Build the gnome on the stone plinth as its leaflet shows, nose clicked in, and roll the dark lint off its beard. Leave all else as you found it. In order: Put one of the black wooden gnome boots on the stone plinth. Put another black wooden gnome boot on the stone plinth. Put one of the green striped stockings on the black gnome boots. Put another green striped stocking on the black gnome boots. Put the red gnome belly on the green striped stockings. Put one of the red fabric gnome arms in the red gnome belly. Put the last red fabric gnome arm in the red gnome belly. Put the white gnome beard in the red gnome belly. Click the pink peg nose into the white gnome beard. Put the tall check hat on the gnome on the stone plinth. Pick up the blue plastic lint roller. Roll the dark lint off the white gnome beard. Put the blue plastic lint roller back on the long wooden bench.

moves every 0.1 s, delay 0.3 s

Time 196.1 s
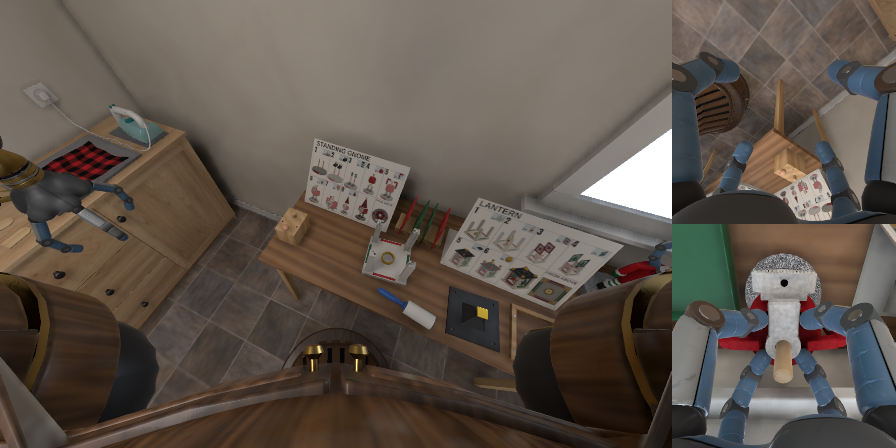C557 R757664308497600493464505593052t500462679i538500679m500533678r464500678e668576265 L338629332500600500411500545133t500576679i577500679m500424679r423500679e328569229 E500557

Rm502507502 Li517500488r479500486
Lt500505499i510500492r488500491
hold
R498501499 L501500499t500494500m500503500
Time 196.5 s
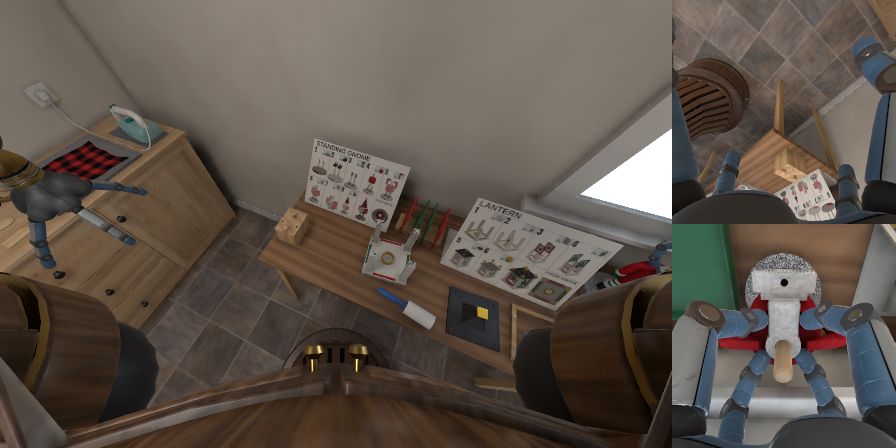C557 R757664308497600493464505593052t500462679i538500679m500534678r463499678e668576265 L338629332500600500411500545193t500605680i636500665m500393679r366500667e328569229 E500557

R498493499r497500502 L509503502t500488500m500508500
R499481499 L518506505501500500500t500488500m500511500
R500465499i501500500m500501500r501500500e503477495 L526510507t500491499m500510499e499506509
R499452498m499499499r502501499 L531513509501500499500t500494499m500510499e499507512
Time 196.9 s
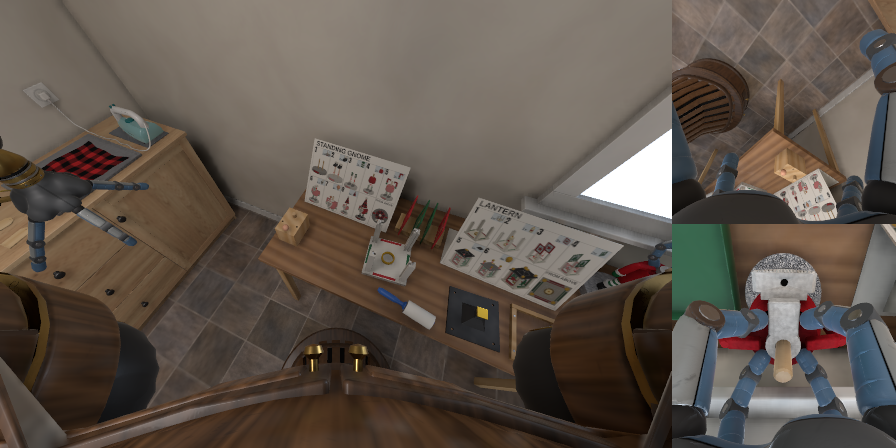C557 R757663308497600493464505593055t500462679i538500679m501537679r462499679e668575264 L338630332500600500411500545193t500606679i646500657m500393679r355500659e327569229 E500557

R497443498t500499500 L534515510502500498500t500496500m500511500e500511515
R492441499t500501500m499498499r502501499 L534515510t500495500m500512500
R484446500500499500500t500503499i495500498m499494498r506500498 L532513510502499499500t500493500m500512500
R475455501t500501500i498500500m499499500r501500500 L530512509t500492500m500512500
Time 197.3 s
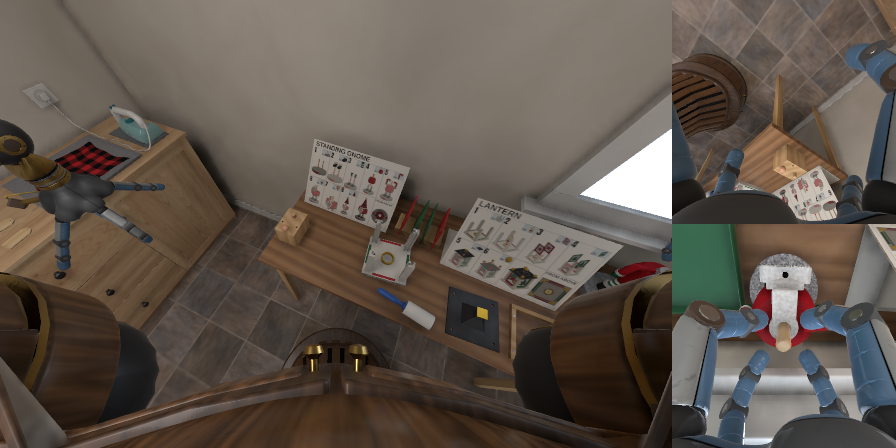C557 R757651307497600493464506593058t500462679i538500679m501539680r461499680e669567260 L348634336500600502411500545169t500594679i646500657m500406679r355500659e327572233 E500557

R466466502501499501500t500503499i495500499m500495499r505500499e500474464 L529511508501500499500t500492500m500512500
R458479503501498501500t500500501i501500501m500502501r498500501e499478464 L528511508501500499500t500493500m500512500
R451488504501498501500e499486466 L529512508502500499500t500493500m500512500
R445494506501498502500e497490468 L531513509502500499500t500492500m500512500
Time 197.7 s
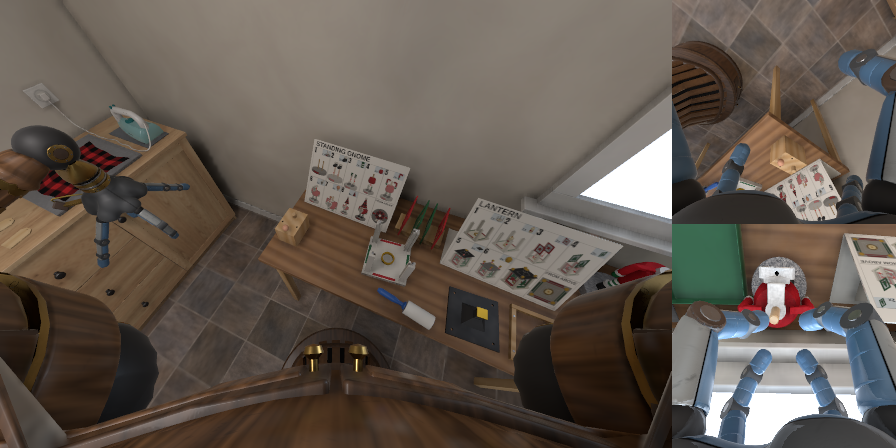C557 R750628308498600492463506593052t500464678i536500678m500535678r465500678e671554248 L364640340502600504410500544146t500586679i646500657m500420679r355500659e327577240 E500557

R440497506502497502500m500501500r499500500e496490469 L533513510502500499500t500491500m500512500
R438499506502497502500e496493473 L534514511t500491500m500512500
R438499506501497501500e496494479 L535514510501500499500t500489500m500512500
R438499506501497501500e496495482 L535514510502500499500t500488500m500512500
